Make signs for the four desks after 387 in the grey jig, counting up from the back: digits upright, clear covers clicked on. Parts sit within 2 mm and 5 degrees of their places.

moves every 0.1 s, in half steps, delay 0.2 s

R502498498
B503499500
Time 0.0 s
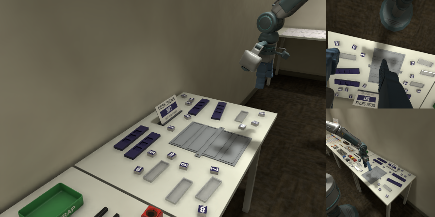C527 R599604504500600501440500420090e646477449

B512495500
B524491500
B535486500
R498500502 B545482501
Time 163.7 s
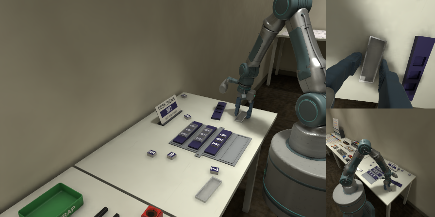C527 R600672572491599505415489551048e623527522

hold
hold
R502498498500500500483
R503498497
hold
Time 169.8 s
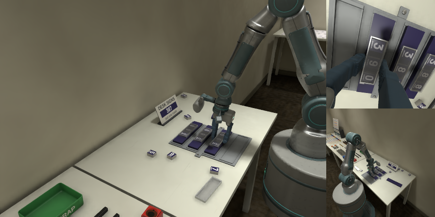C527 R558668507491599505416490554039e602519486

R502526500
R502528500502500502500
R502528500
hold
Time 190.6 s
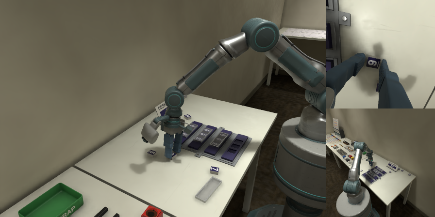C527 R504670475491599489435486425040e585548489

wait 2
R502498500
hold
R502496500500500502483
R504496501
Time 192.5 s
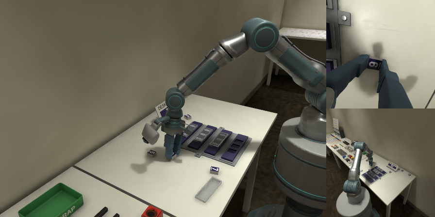C527 R505669476490599489435486425030e586547489

R562436511502462500500
R596442518502440500500
R620458525504424501500
R633476528504418501500
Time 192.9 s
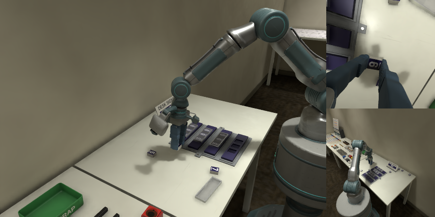C527 R516657478493599489456487411030e597535491

R637490530504414501500
R637496530504414501500
R637500530504414501500
R637504528502414502500
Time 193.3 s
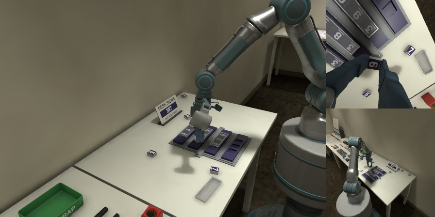C527 R543654484497599489515490402030e613523493

R635512528500416502500
R629520527500420502500
R607528522500434502500
R579532516500450502500
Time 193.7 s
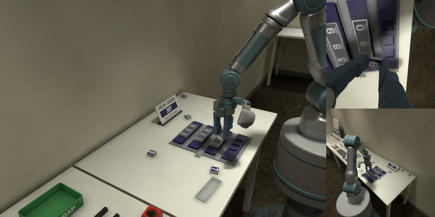C527 R570657489500599490568492427030e626516496

R547532510502470500500
R524528505502486500500
R509520502
R504512501
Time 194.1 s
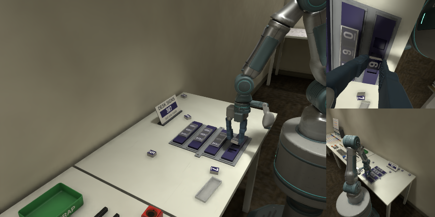C527 R581664492502600491584493446030e626516497

hold
hold
hold
R502498500
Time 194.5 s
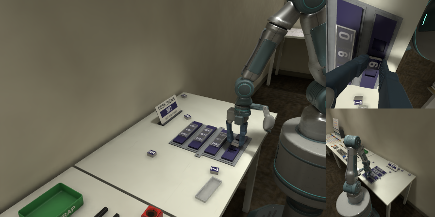C527 R582666492502600491584493447030e624517497

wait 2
R500504500498498498500
R500508500497498497500
R500508500
R502504502
R506500501
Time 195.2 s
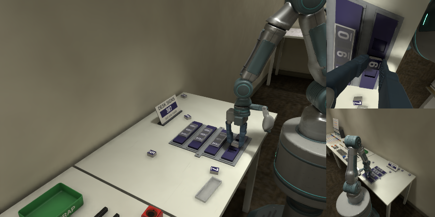C527 R581667492504599490585491447030e622518497

R509500502
R509500502500500498500
R504500501499500496500
R502500500500500492500
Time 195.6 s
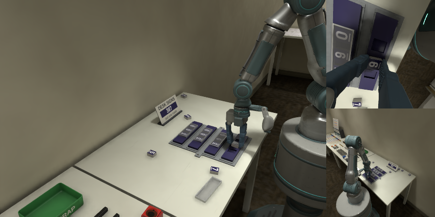C527 R582668492504599490585491447030e622518497

R502502500502500489500
R500502500504500489500
R500502500504500491500
R500500500
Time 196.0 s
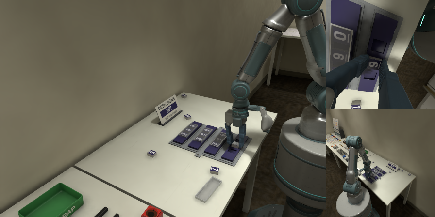C527 R582668492510599490584486447030e618520497

hold
hold
R502500500500500498512
hold
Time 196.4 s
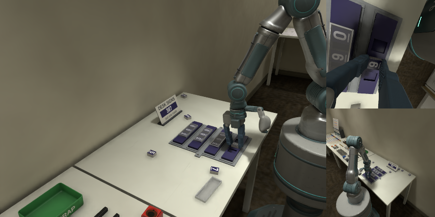C527 R582668492513599492583485447030e617521496

hold
hold
hold
hold
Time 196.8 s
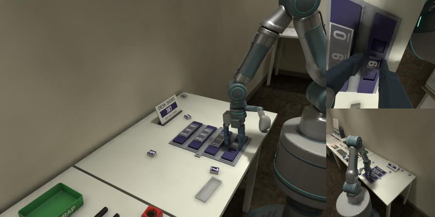C527 R582669492514599492583484447042e617521496

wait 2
R504486499
R504474501
R498458511
R487448527500498502500
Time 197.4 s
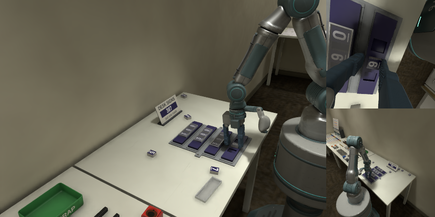C527 R582667492514599492583484447042e619520496

R470448558
R454454588502498502500
R444466610502496502500
R442476619
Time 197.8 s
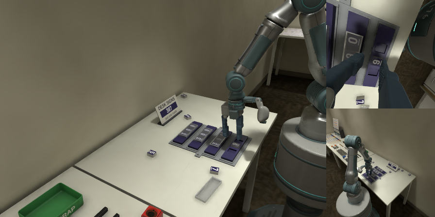C527 R577658500513599492584485448042e625517501

R441484623504496501500
R441488625
R443490625505496503500
R446490626505498503500
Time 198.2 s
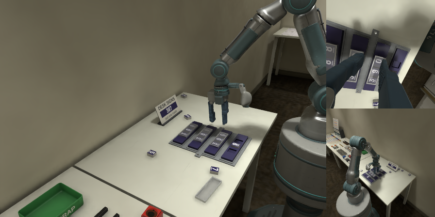C527 R565653524513599493585486450042e619521511

R448490628505498503500
R450492629507498503500
R455494631507498505500
R457496630
